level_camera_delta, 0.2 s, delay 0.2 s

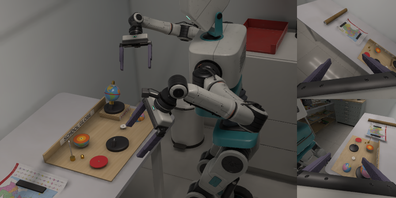R -144 989 1936, -5 65 -76, -99 7 12, 128. L -119 905 1228, -60 80 7, -27 -29 92, 128. Base. Camera 2018, -4 52 85, 100 8 0

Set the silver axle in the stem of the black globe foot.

R500500500 L500500500 B500500468
